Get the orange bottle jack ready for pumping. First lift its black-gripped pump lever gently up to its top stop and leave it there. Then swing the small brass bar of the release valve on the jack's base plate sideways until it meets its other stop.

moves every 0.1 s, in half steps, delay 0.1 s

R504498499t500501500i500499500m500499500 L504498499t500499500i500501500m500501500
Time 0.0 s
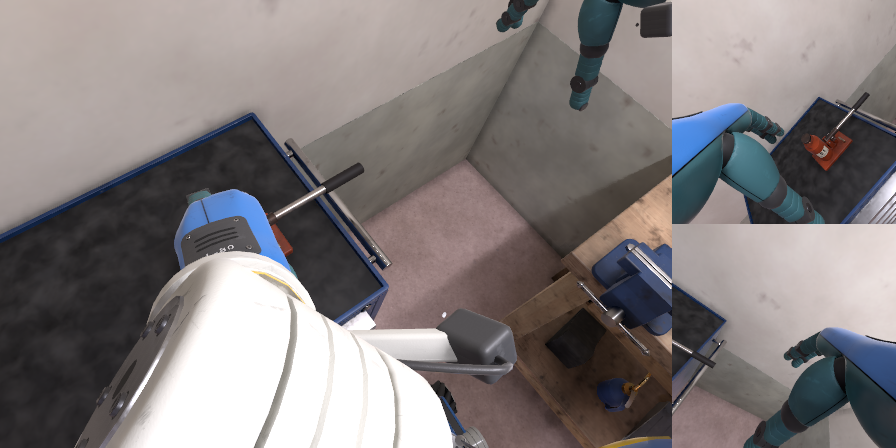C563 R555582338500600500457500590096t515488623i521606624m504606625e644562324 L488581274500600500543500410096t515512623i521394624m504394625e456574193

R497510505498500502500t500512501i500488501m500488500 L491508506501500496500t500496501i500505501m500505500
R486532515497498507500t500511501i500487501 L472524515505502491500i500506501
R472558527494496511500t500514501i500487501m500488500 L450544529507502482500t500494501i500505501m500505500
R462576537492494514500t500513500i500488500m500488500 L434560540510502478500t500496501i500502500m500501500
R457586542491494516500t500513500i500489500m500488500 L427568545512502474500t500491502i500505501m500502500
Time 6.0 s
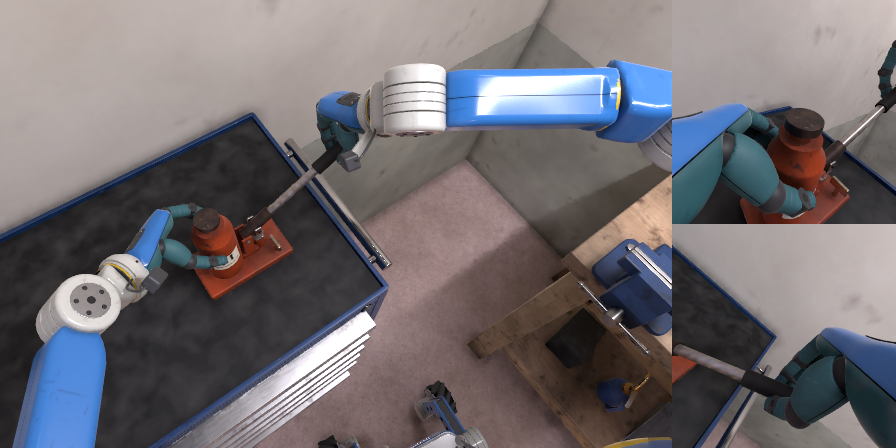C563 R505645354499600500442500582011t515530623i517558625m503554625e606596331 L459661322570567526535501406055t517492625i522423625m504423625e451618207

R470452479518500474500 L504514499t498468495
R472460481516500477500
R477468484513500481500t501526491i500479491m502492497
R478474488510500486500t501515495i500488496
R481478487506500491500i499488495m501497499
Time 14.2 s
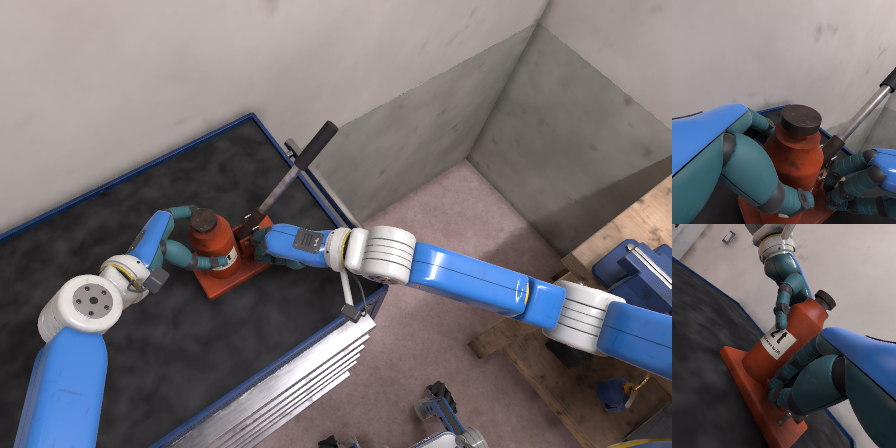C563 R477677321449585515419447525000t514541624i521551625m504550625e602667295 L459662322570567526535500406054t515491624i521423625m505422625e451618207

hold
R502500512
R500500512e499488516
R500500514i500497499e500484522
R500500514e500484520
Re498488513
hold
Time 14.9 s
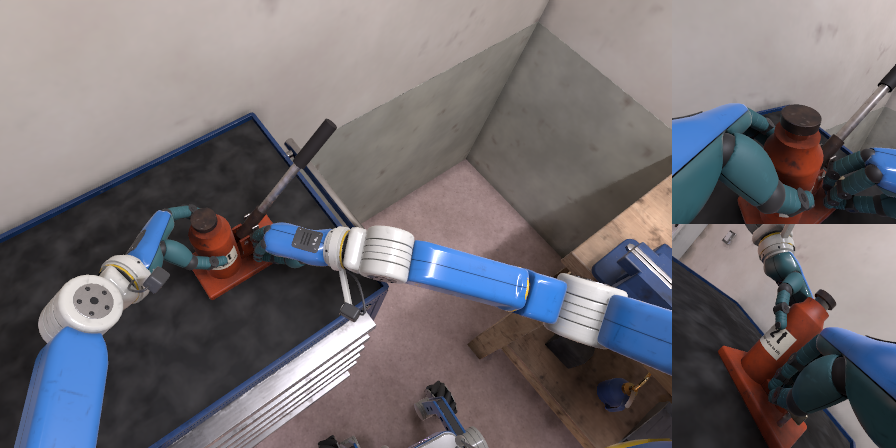C563 R477677322449585516419447525000t515540624i522550625m504549625e602665297 L459662322570567526535500406054t515491625i521423625m504421625e451618207

L504506497500502500500
hold
hold
R507494503e496508487
R511486496e495518472
R518476489498498498500e504510489
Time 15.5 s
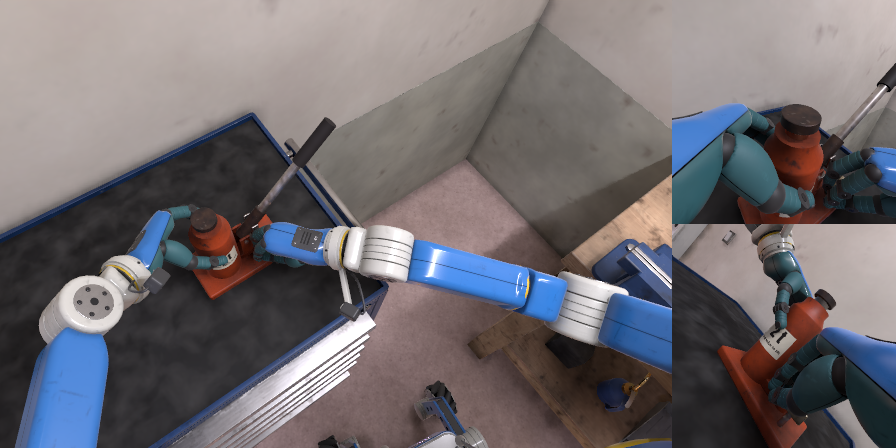C563 R477677322449585516419447525000t515540624i522550625m504549625e602665297 L459662322570567527535500407054t516491625i521423625m504421625e451618207

R525470481500494498500e518496519
R529472479500494498500e527486538
R526476477500494498500e527482540
R520492486498494498500e522482535
R512510498498494498500e517484527
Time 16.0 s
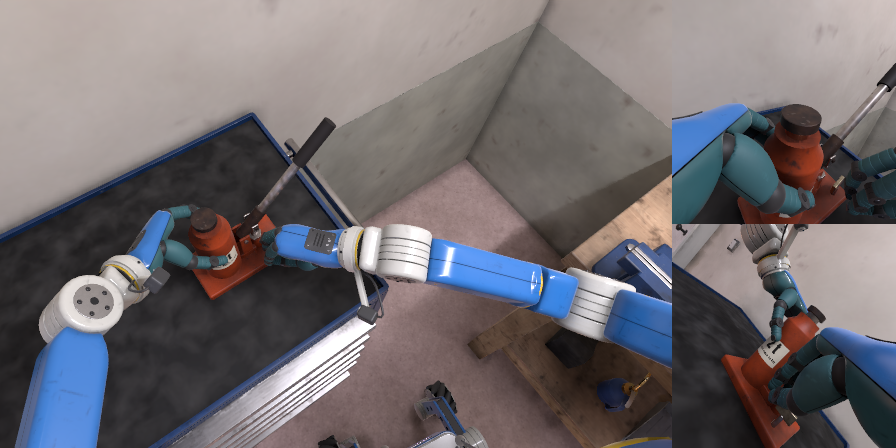C563 R482671317450585514418448522000t515540624i522550625m504550625e606665300 L459662322569567527535500406054t516491625i521423625m504422625e451618207

R503516506e508484523
R499514506500496500500t501504499e503484520
Re500488514
hold
hold
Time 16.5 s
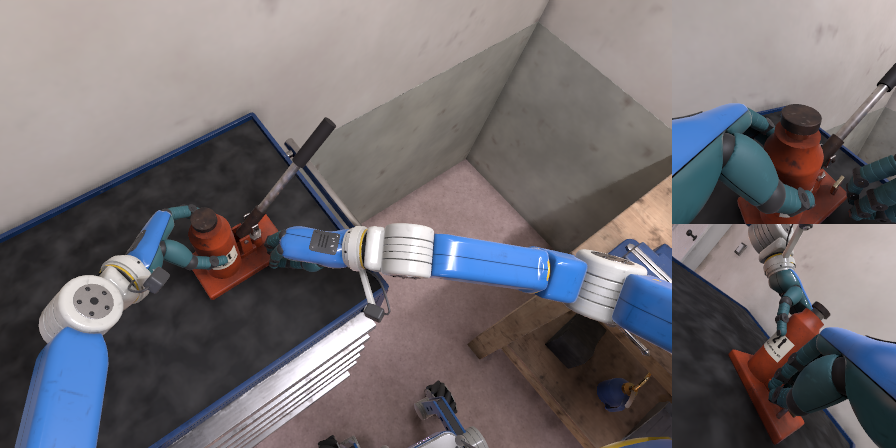C563 R484674318450586512416449519000t515541624i522550625m504550625e609662305 L459662322570567527535500406054t516491625i521423625m504422625e451618206

Lt496470495
hold
R496504501500502500500
R487514504500504500500t501503499e488492502
R481516509500506500500e486486511
R484510515e487480517
R486504515500502502500e488484512
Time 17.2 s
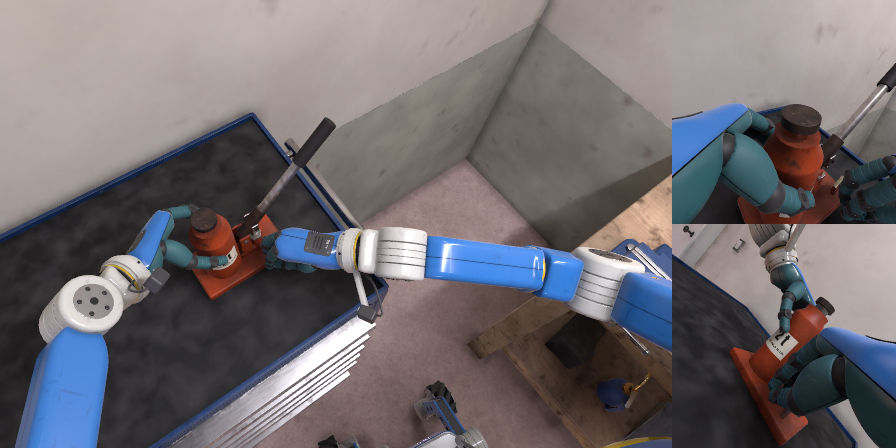C563 R481676319450586513417449521000t515541624i522550625m504550625e608660306 L459662322570567527535500406054t516491625i521423625m504422625e451618206

R486500515500504502500e487488504
R486498511501506504500e482512477
R489498508500506502500e474544435
R499500508500506502500e478552425
Re488530453
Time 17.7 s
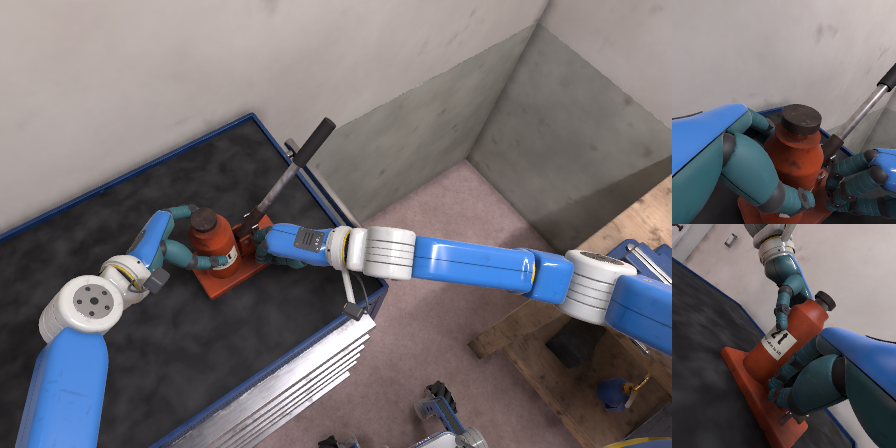C563 R477676321449585514419447524000t515541624i522550625m504549625e604662302 L459662322570567527535500406054t516491625i521423625m504422625e451618207

R505500505
hold
Lt495470495
hold
R503500506
R501500506e498490513
R499500506e499488518
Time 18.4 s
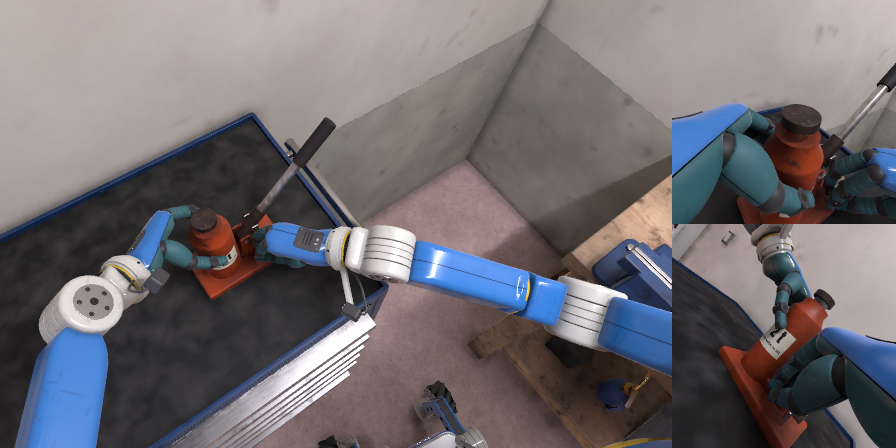C563 R477677322449584515419446525000t515541624i522550625m504550625e602666296 L459662322570567527535500406054t516491625i521423625m504421625e451618207

R501498508e499488516
hold
hold
R501498508
R499498508e497488515
